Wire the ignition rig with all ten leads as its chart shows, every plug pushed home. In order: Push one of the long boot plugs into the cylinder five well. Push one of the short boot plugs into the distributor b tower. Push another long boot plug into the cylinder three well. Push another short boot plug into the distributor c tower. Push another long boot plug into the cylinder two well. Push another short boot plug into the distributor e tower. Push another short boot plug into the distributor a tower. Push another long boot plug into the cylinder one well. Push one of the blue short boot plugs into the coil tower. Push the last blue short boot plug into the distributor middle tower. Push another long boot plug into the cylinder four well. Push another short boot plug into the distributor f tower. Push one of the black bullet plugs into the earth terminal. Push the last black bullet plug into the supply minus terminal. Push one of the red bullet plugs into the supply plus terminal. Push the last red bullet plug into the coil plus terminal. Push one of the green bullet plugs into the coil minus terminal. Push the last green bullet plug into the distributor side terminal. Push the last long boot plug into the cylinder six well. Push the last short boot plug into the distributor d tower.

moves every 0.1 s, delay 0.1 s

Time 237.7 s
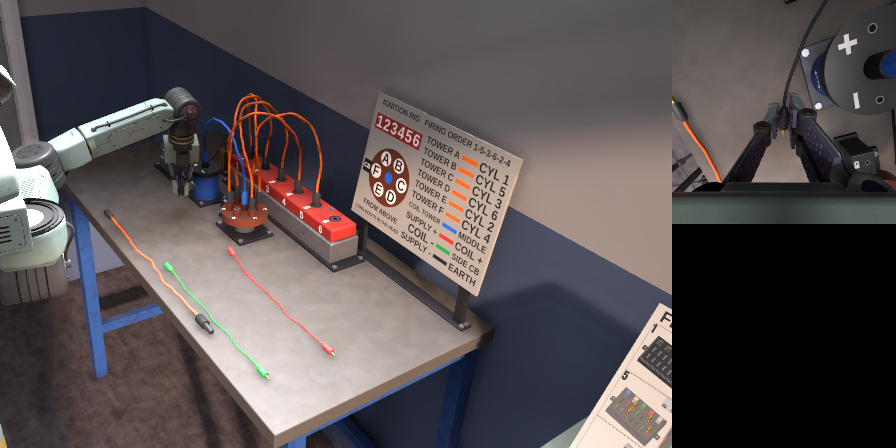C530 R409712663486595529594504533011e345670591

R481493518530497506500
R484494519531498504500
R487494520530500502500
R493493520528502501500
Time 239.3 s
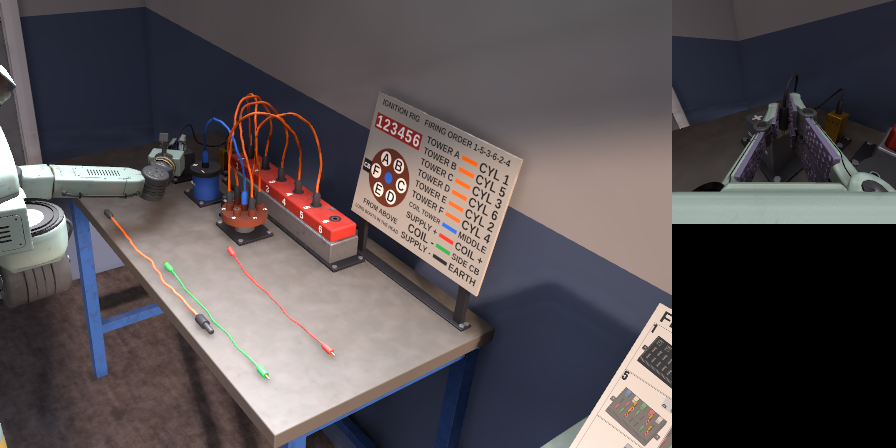C530 R403701703506498600600501494011e332681585

R500502514
R500500509
hold
R499500502
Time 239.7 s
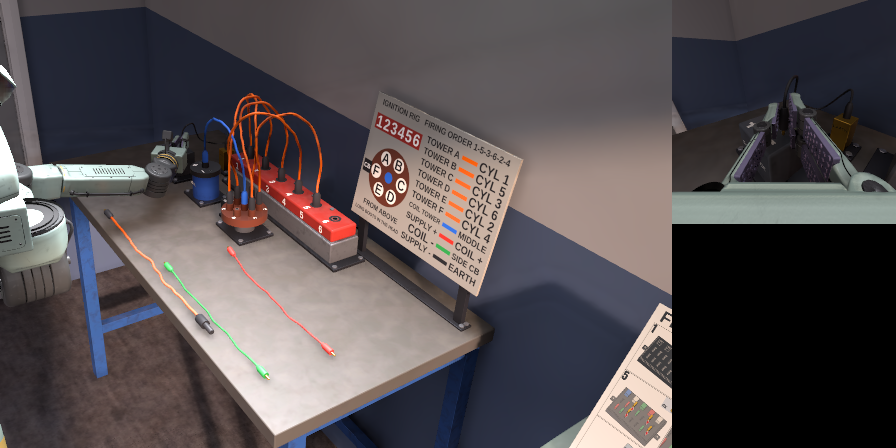C530 R403702708506499600600502494011e335682587

hold
hold
hold
hold
R500498500500500498500
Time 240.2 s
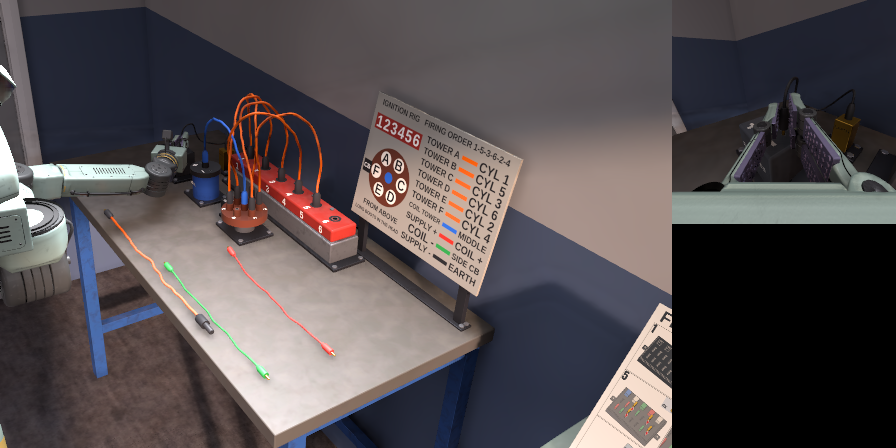C530 R403702708506499600600502494011e335682587

R500497500501500496500
R500500500
R500504500e502500501
R500506500e502500501
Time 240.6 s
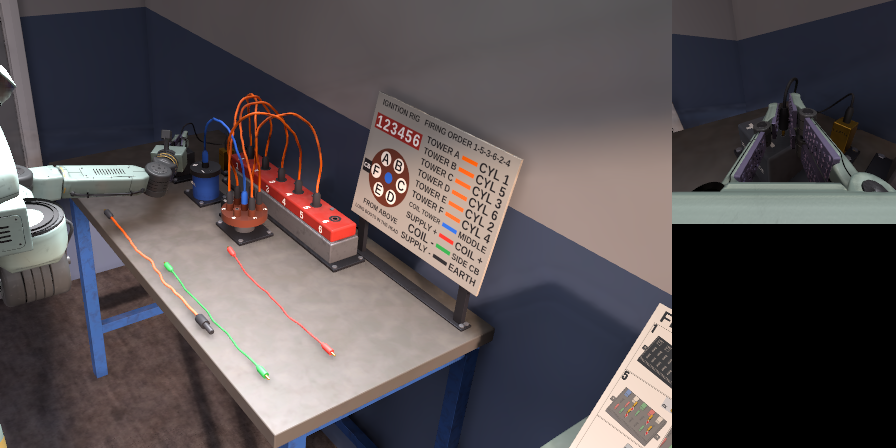C530 R403702708506498600600498494011e335683587

R500507500
R500506500499500500500
hold
hold
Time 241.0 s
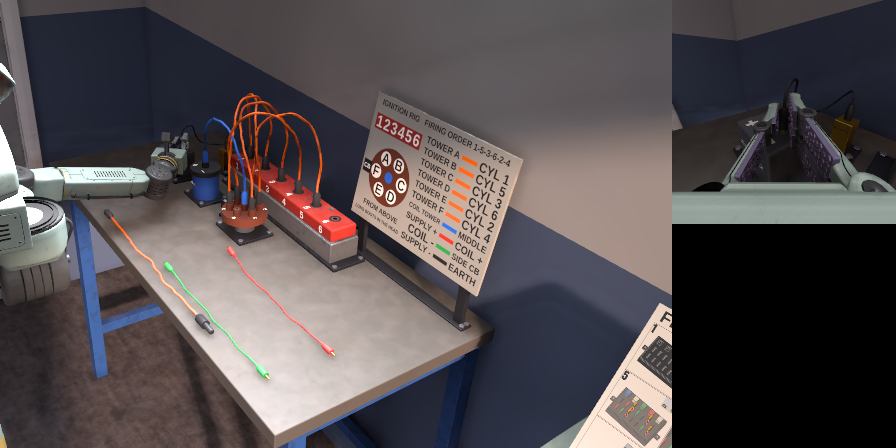C530 R403703708506497600600498494011e335683587

R500507499
R500511499
R500514500
R500516500
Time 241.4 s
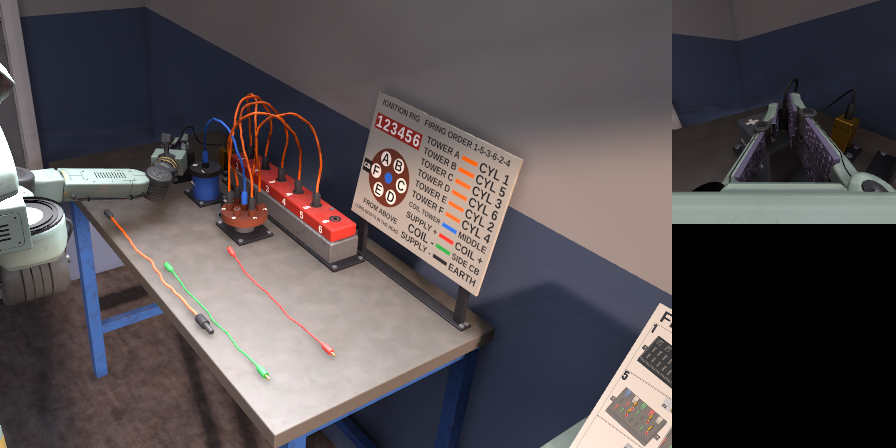C530 R403704708506496600600498494011e335685587

R501516500
hold
hold
hold
R500508500
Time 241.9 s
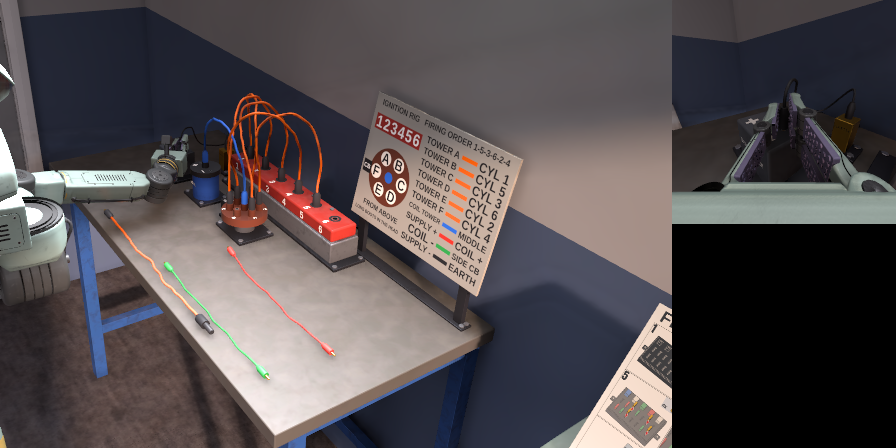C530 R403704708506495600600498494011e336685587

R500503500
R501500500
R501498500
hold
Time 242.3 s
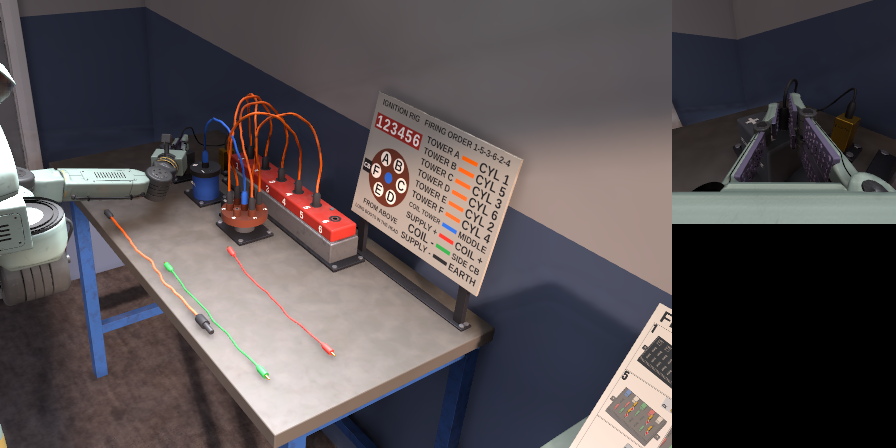C530 R403704708506498600600498494011e335683587

hold
R500498499501500500510
R500499499501500500505
hold
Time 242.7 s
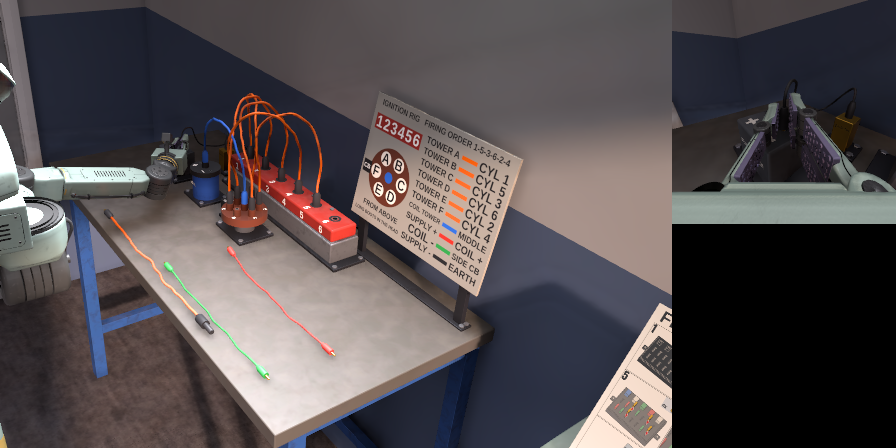C530 R403703708506498600600499494016e335683587

hold
hold
hold
R500499500498500501500
R500498500497500502500
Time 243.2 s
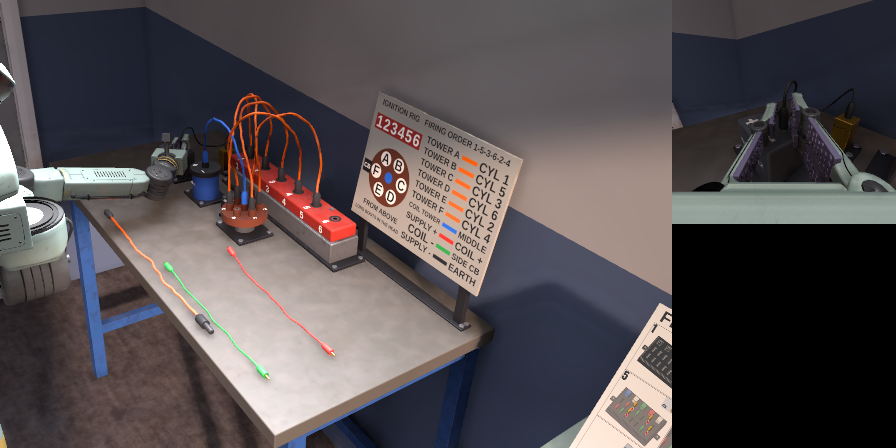C530 R403704708506498600600499494017e335683587

hold
hold
hold
R500500500500500500483
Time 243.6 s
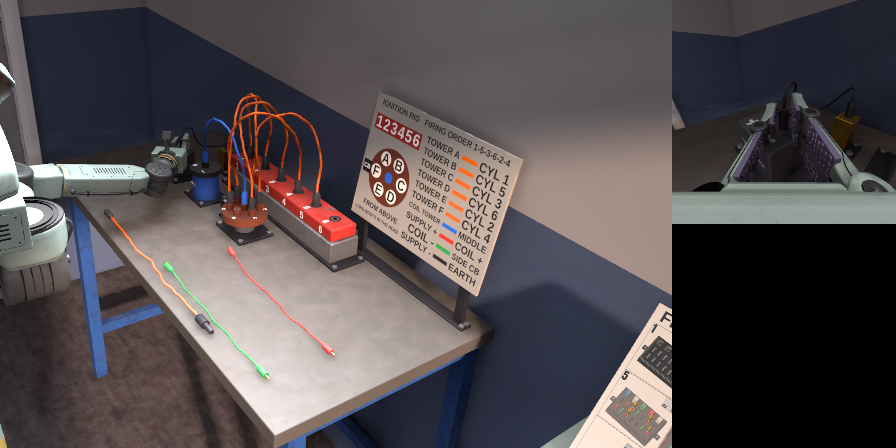C530 R403703708506500600600500494017e335681587

hold
hold
hold
hold
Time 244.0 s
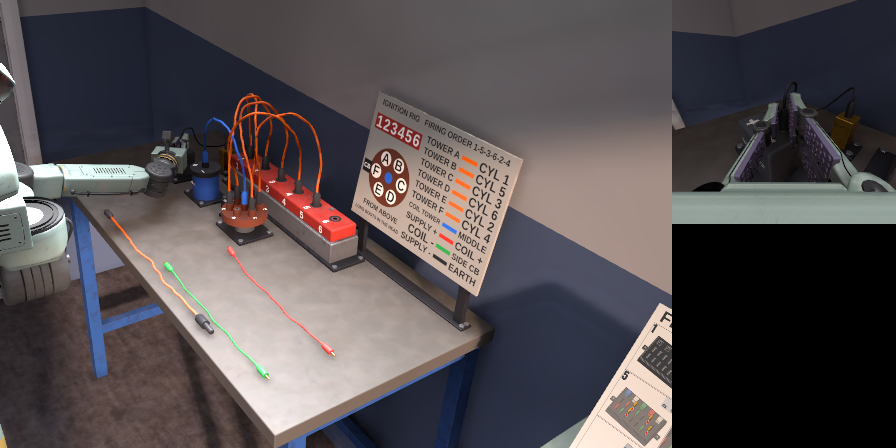C530 R403703708506500600600500494012e335681587

hold
hold
hold
R500505500
R500509500
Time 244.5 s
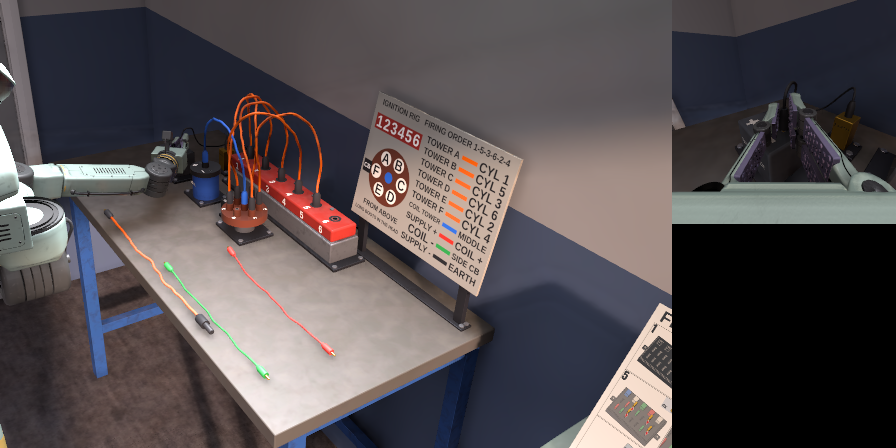C530 R403703708506500600600500494012e335682587

R500513501499500500500
R500517501
hold
hold
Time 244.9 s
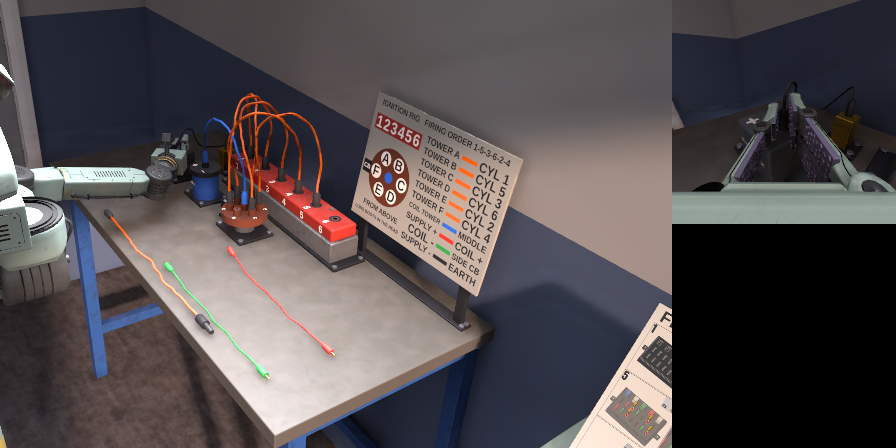C530 R403704708506498600600500494012e335684587

hold
R500507500
R500503500
R500500500
R500498500
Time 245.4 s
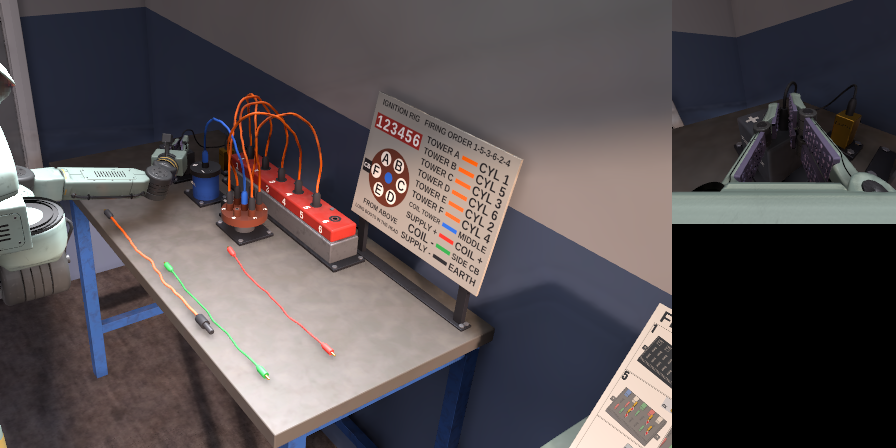C530 R403704708506500600600500494012e335683587

hold
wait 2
R500498499
R500496499
hold
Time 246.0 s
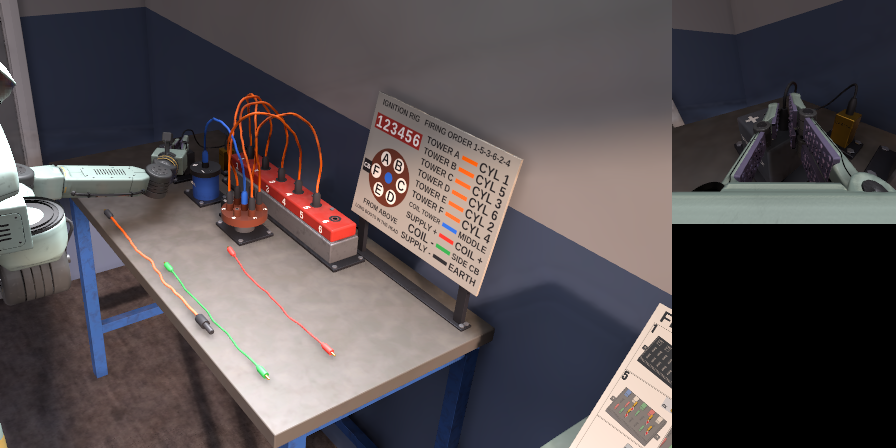C530 R403704709506501600600500494012e335682587

hold
R500497499501500500510
R500497499501500500508
hold
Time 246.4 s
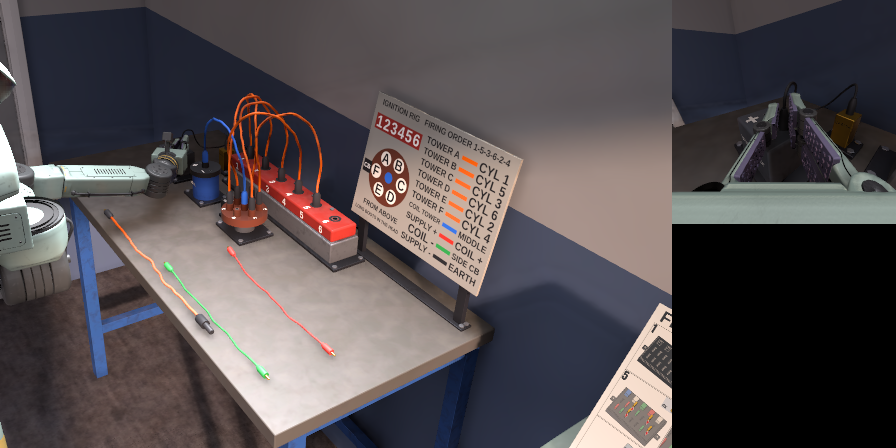C530 R403703708506501600600500494016e335682587

hold
R500503500
hold
hold
hold
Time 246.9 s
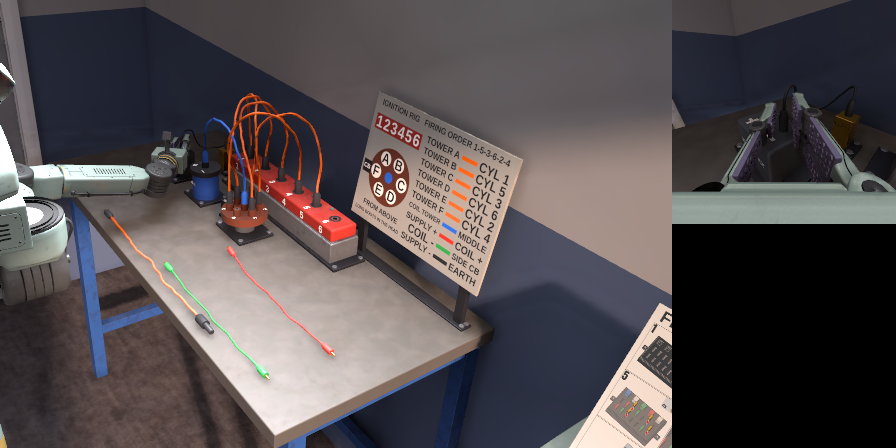C530 R403704708506501600600500494020e335682587

hold
hold
R500502500
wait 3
R500498498
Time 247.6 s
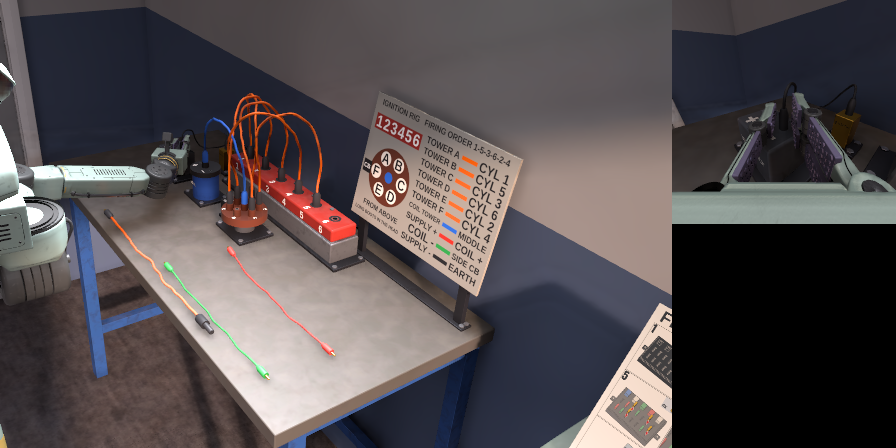C530 R403704708506501600600500494020e335682587

R499496494
R498495483
R498495475500501500500
R497493472498508502500
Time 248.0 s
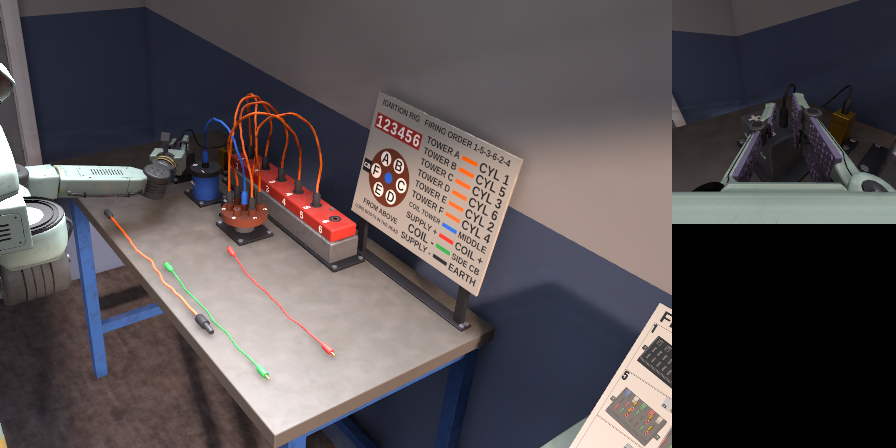C530 R403703702507501600600500493020e331681585

R497492475497515504500
R497493483496520507500
R499494489496523509500
R499494493497525510500
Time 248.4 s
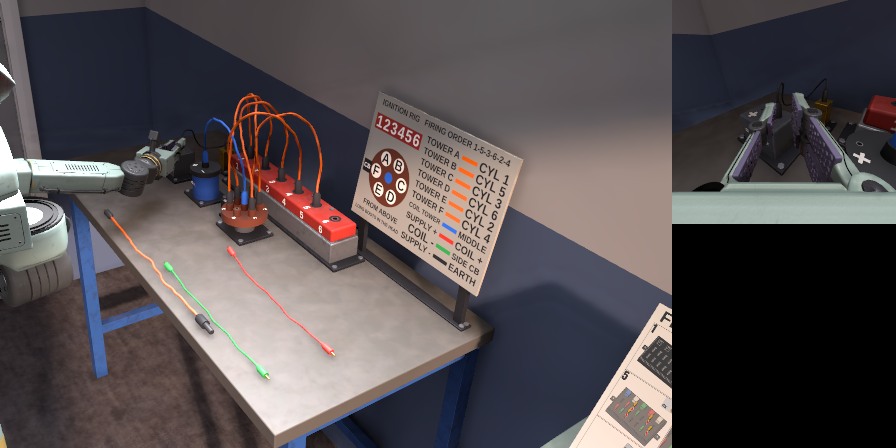C530 R402699694531508595595508468020e319672576

R499495494497525510500
R498494495498524510500
R500494495499523510500
R501495496500524511500
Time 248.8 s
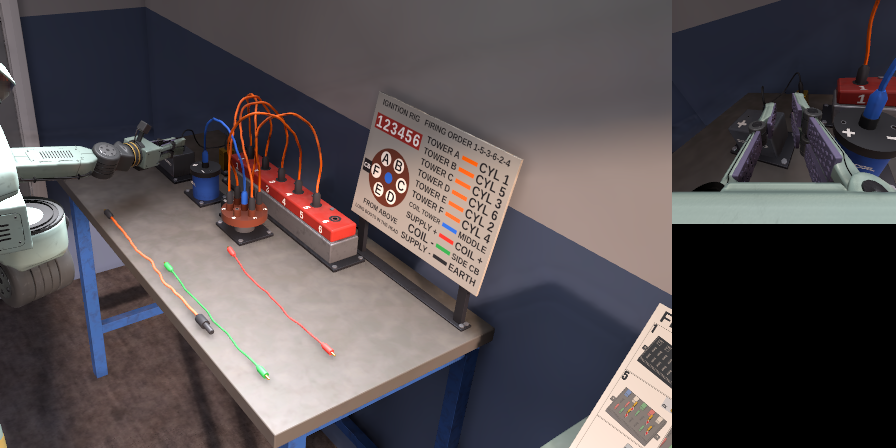C530 R402697692559517579577518438020e314670571

R501494496501524510500
R501493495502524510500
R502494493502524510500
R505494491503524510500
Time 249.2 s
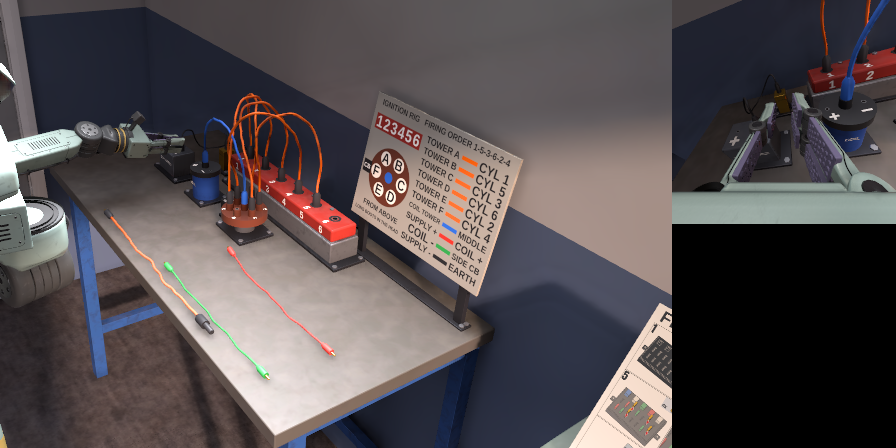C530 R402694690579526555548529417020e316674574

R506494488503525509500
R507494483503526509500
R508495478503527510500
R510495472503527510500
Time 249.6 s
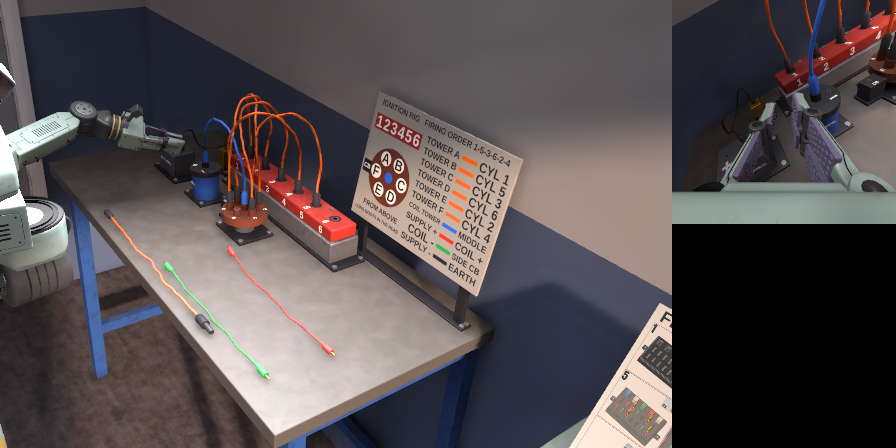C530 R405692683590536525511537408020e325674581

R513496466503528511500
R515497460501528514500e526476512
R517499455500527516500
R519500451499525519500
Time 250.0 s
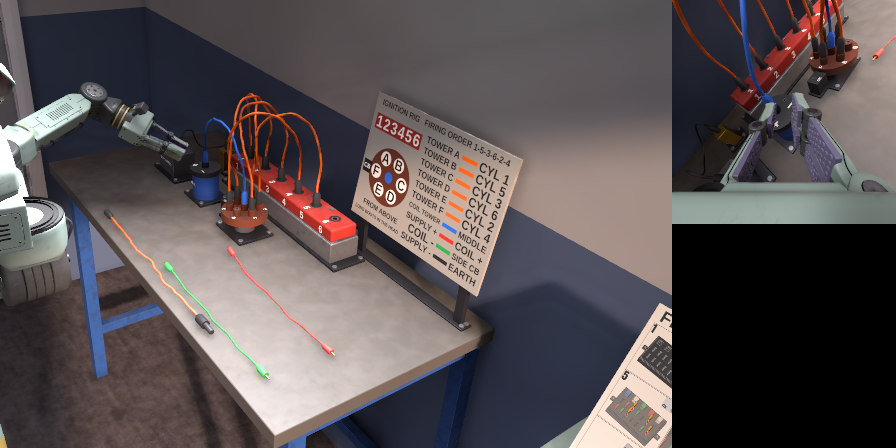C530 R411691667585552492468537413020e334666586

R521502449499524522500
R524504450501521524500
R526506450503518525500
R527508452505516526500
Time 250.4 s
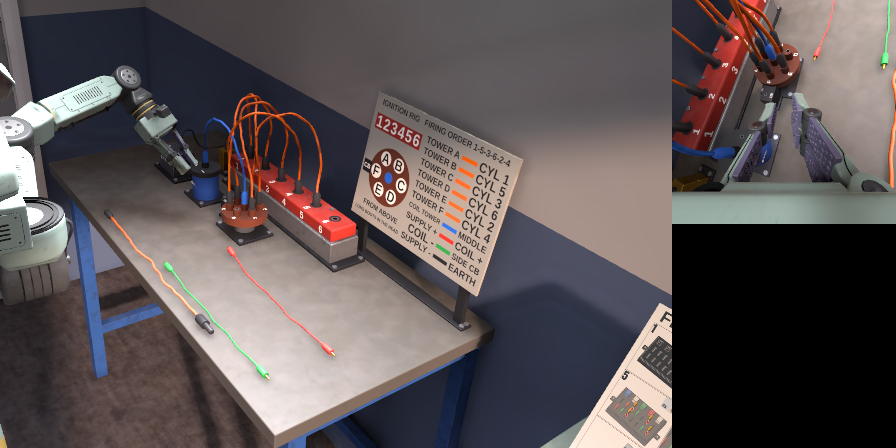C530 R421693647557576470434521428020e341653586

R528509454508514526500e522470498
R531512456511512524500e520484501
R533515456514511522500e520495505
R534519459517510519500e521502508
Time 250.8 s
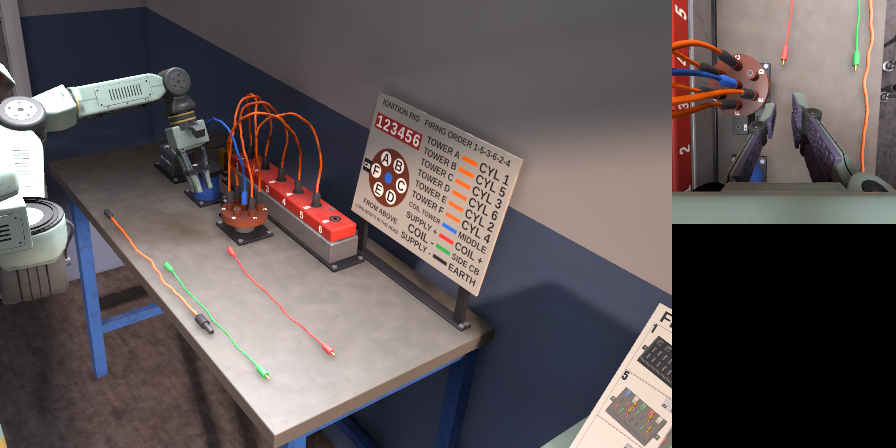C530 R433697628522594476418504443020e350645587

R535522461519509516500e524507510
R534528465518507512500e526504508
R528531472514505508500e524508508
R519528482508503504500e516517509
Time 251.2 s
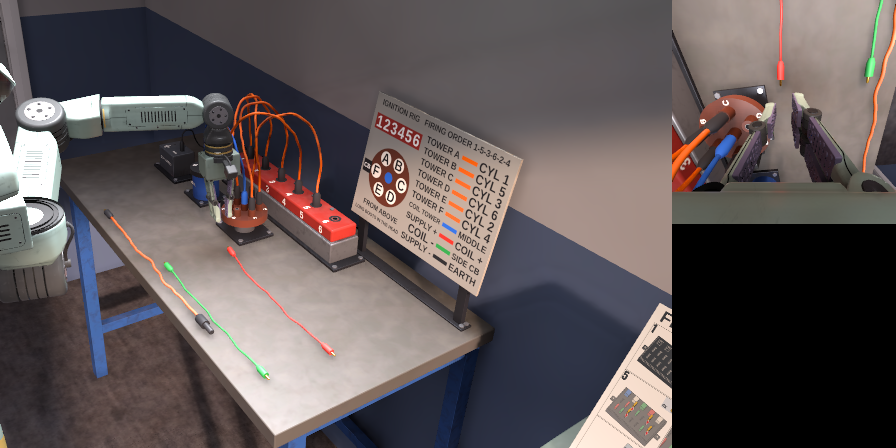C530 R448709614501600499412500453020e360648591

R509522492
R503515497
R501508499
R500503500
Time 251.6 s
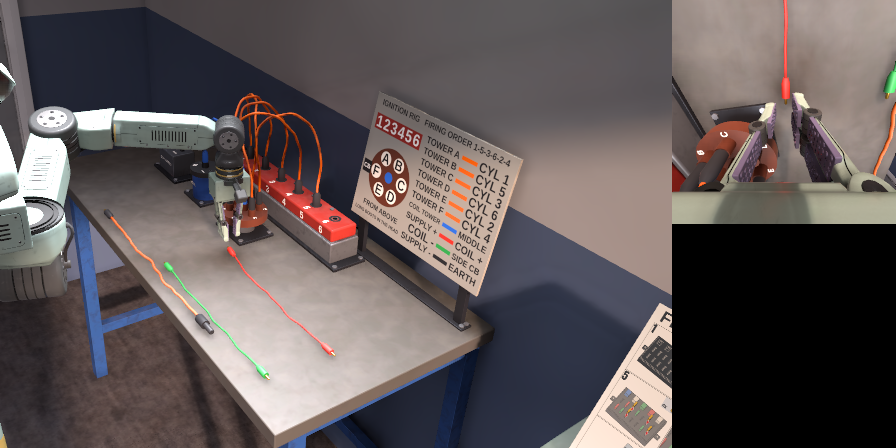C530 R450715612500600501411500453020e362653593

R500501500
hold
R500500500
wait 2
R502506494500499500503e502506500
R504512488499498500500
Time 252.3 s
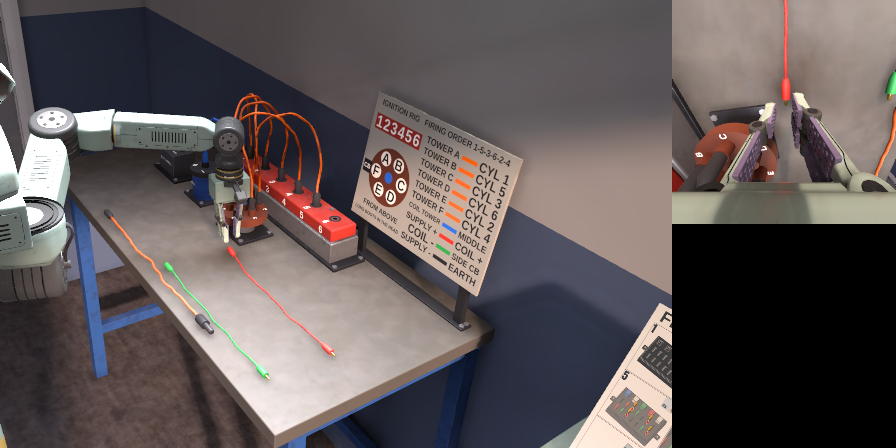C530 R450716612500600501412501453020e362653593

R506517486
R506518488499499500500
R504517491
R502511496
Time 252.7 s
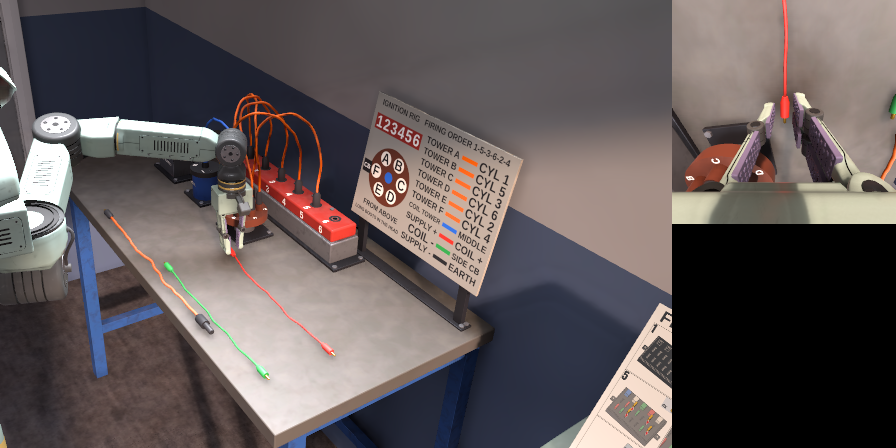C530 R452723607500600499413500451023e363657593

R501505498
hold
hold
hold
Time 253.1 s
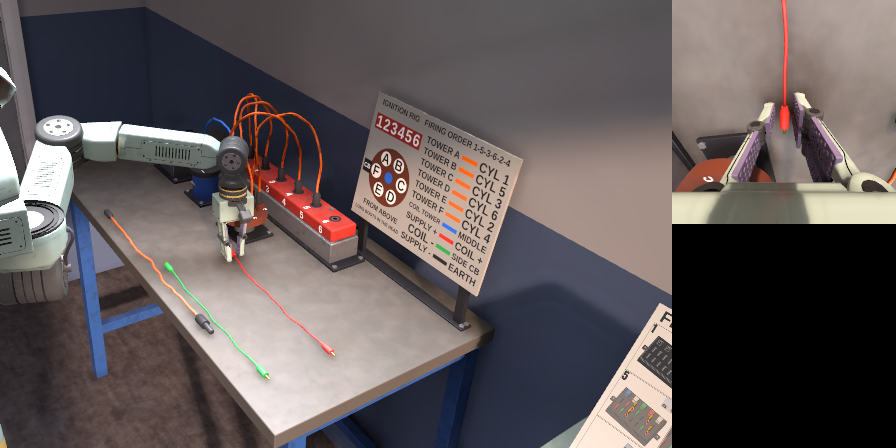C530 R453725606500600499413500451023e363658594

R499500500500500500477
hold
hold
hold
hold
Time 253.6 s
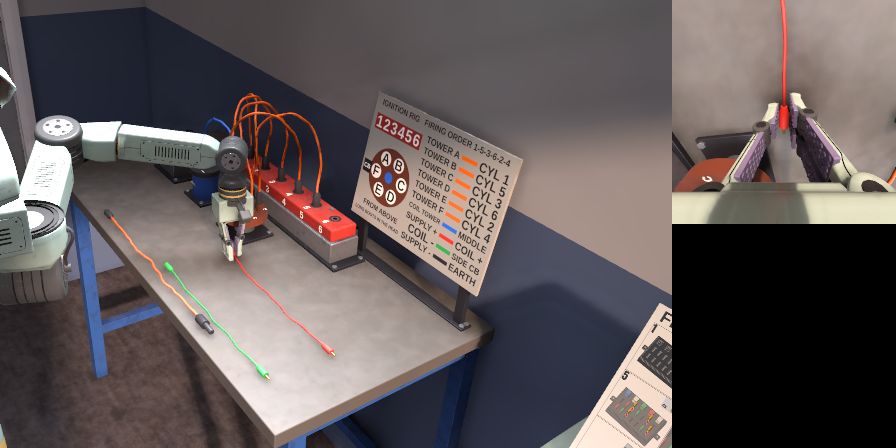C530 R452725606500600499413500452012e363658594

hold
hold
hold
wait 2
R501497500
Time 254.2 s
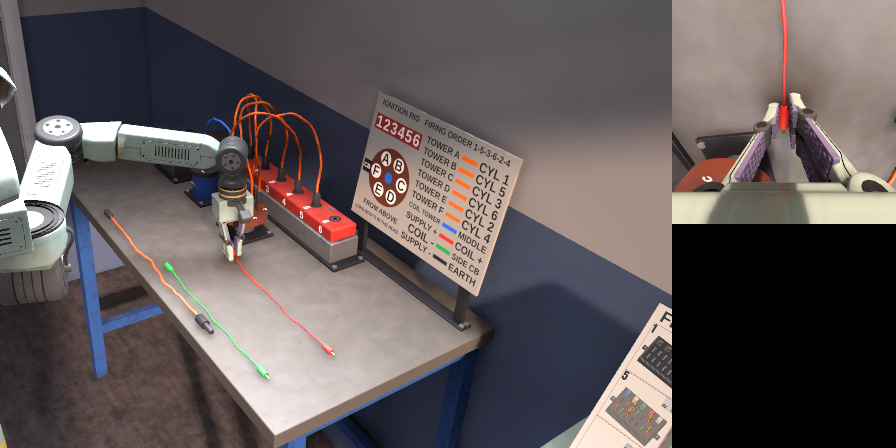C530 R452725606500600499413500451012e363658594

R500492501
R496481501
R489472502497499501500
R475469505487496503500
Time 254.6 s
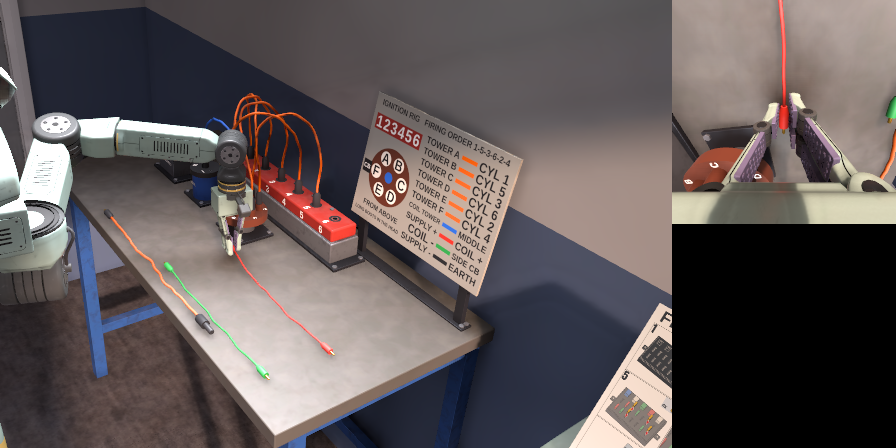C530 R451718606500600498413499451011e362654593

R463469509477492503500
R454474512471491502500
R451478513471492500500
R448480514471493497500e475509495
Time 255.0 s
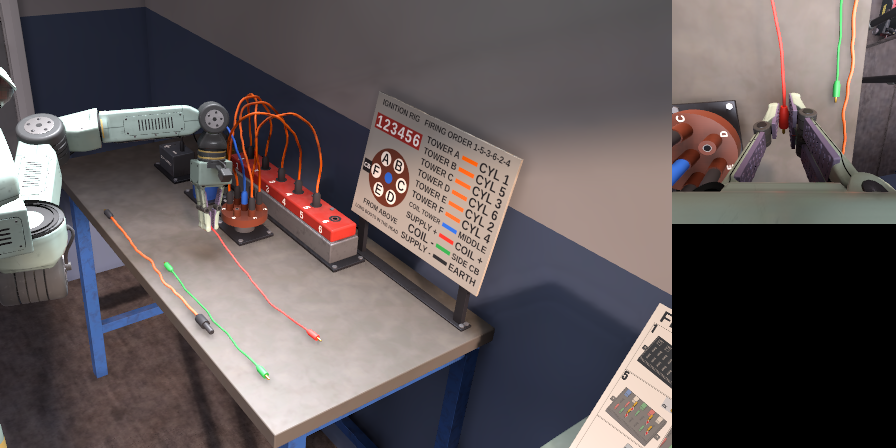C530 R433706610501593463419479445011e353658591

R448482515472493493500e476501493
R448483517473493488500e475506493
R451484518475493484500e476510493
R454486519479492481500e477514494
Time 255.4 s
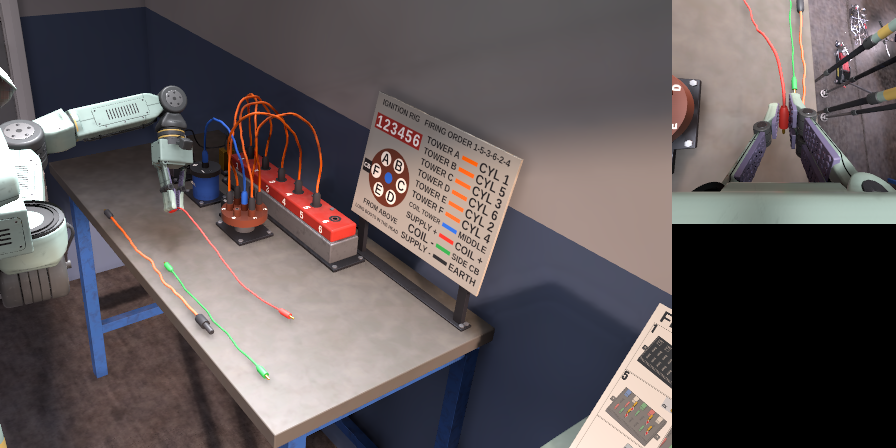C530 R412699616520571433420473447011e342660588

R459486520484492479500e480513494
R464487520488491477500e483505493
R468488522491489475500e486497492
R470488525495486473500e483504492
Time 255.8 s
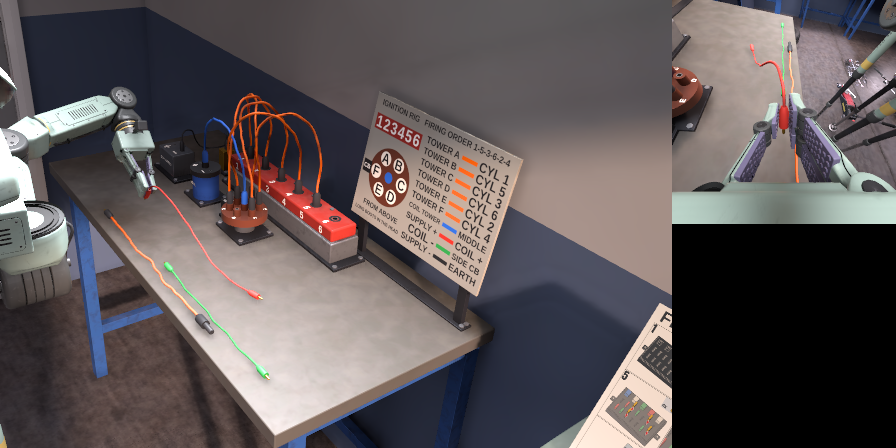C530 R396693625550546427421489440011e335663585

R473488528499483473500e478518490
R476489531502479473500e474525489
R480491533503477475500e474531487
R485493534503475478500
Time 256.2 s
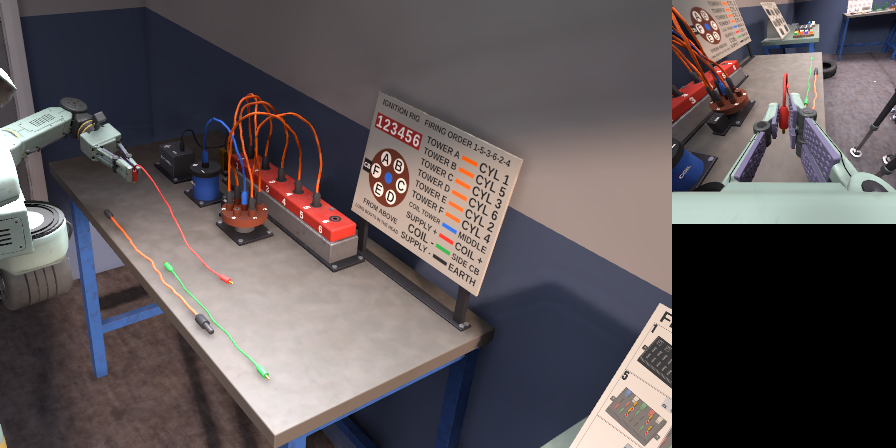C530 R386688637581522446442518420011e325672581

R488495536502473481500
R490497538501471484500
R492499538500471486500
R494502540497470488500
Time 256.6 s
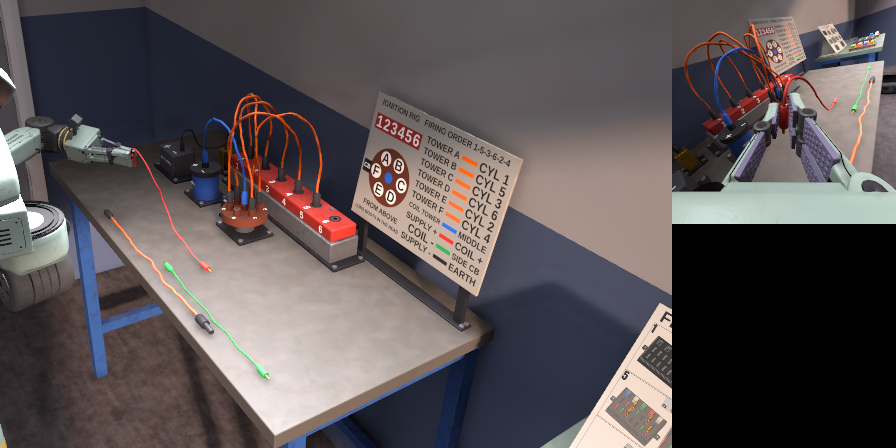C530 R381687653598501482483530406012e316682573

R496504542495470490500e481519482
R497505543494472492500e486513484
R498507545492472494500
R499508545491473496500
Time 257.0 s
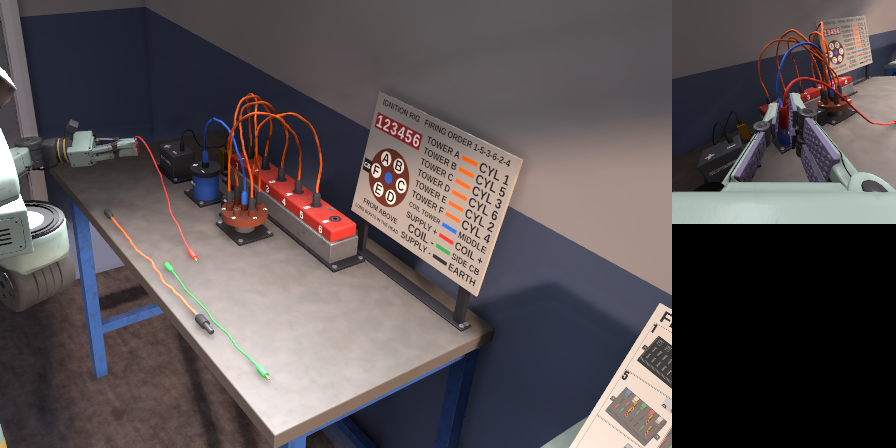C530 R379689671597489523525522406012e310689567

R501509547490474497500
R503510547490475498500
R507512549489475499500
R510514550489476500500e512496514
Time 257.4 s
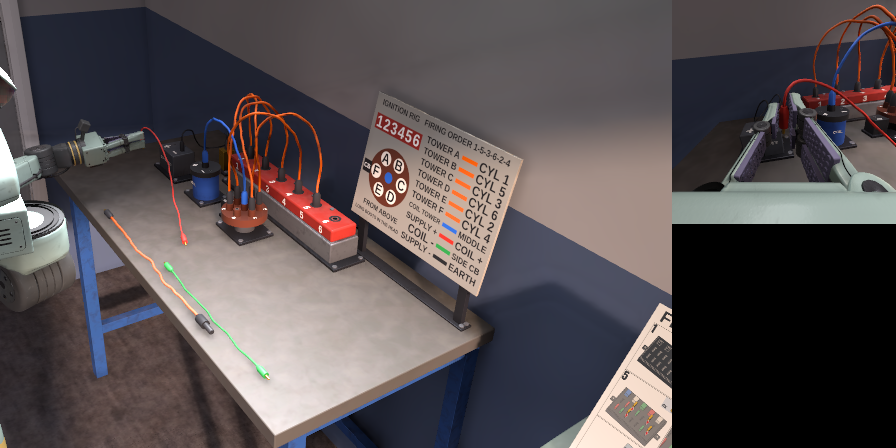C530 R379693691582491557557507418012e311692567

R515514550489479501500
R521514547493486501500
R527512542
R527508533
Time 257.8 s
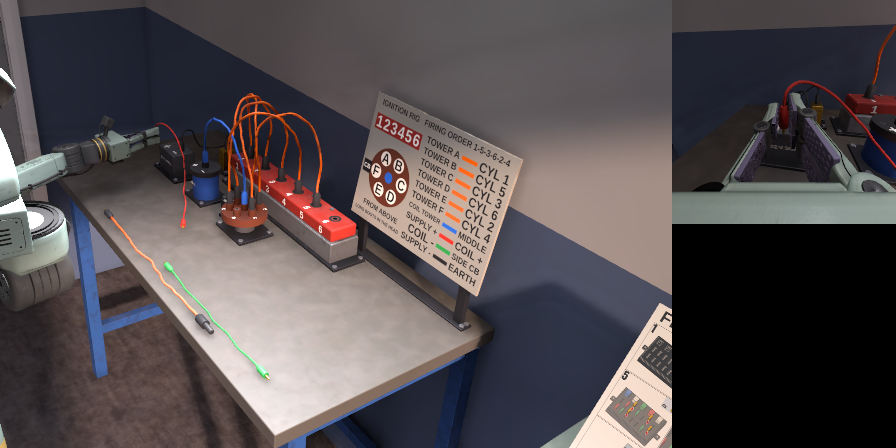C530 R386699710569498572572500431012e323691578

R523504523
R517501514
R512500509
R507500505
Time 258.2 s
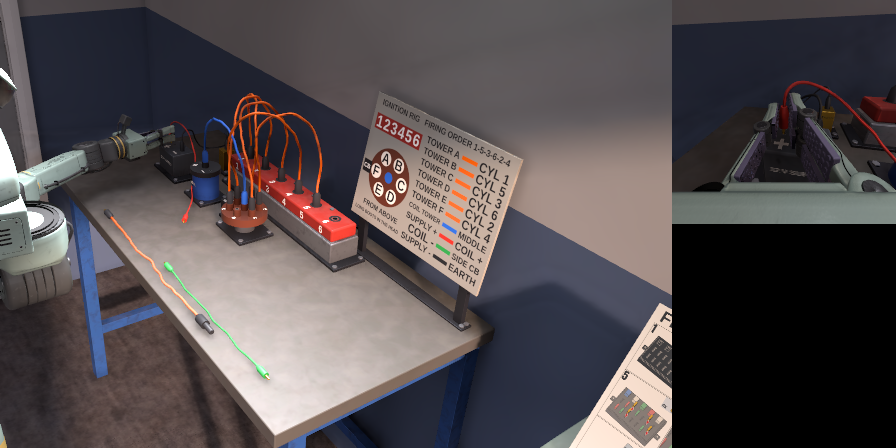C530 R392700718569498572572500431012e333692585

R504500503
hold
R502500500
R501500500
